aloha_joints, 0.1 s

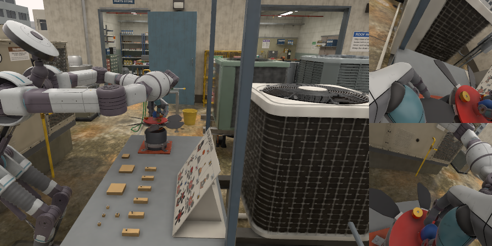R joints 123 14 -86 73 124 -82 -69, 727 140 230, 1 -2 -100, -60 80 -2, 24, tips 21 35 153, 34 80 155, 9 80 153. L joints 126 69 -107 93 142 -46 21, 742 298 183, -30 -83 -47, -92 13 36, 45, tips 22 -13 153, 21 -101 155, 8 -56 79. Torso joints 378. Base. Camera 752 -1294 637, 10 94 -31, 99 -10 2
[2.202, 1.206, -1.866, 1.619, 2.479, -0.799, 0.359, 0.38, 0.022, -0.013, 0.153, 0.021, -0.101, 0.155, 0.008, -0.056, 0.079, 2.144, 0.247, -1.493, 1.277, 2.157, -1.427, -1.203, 0.20, 0.021, 0.035, 0.153, 0.034, 0.080, 0.155, 0.009, 0.080, 0.153, 0.378, 0.000, 0.000, 0.000]

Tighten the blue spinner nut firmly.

[2.202, 1.206, -1.865, 1.619, 2.481, -0.800, 0.355, 0.26, 0.021, -0.023, 0.153, 0.022, -0.092, 0.154, 0.009, -0.055, 0.080, 2.190, 0.365, -1.561, 1.474, 2.053, -1.113, -0.746, 0.08, 0.024, 0.046, 0.151, 0.033, 0.072, 0.153, 0.009, 0.077, 0.152, 0.377, 0.000, 0.000, 0.000]
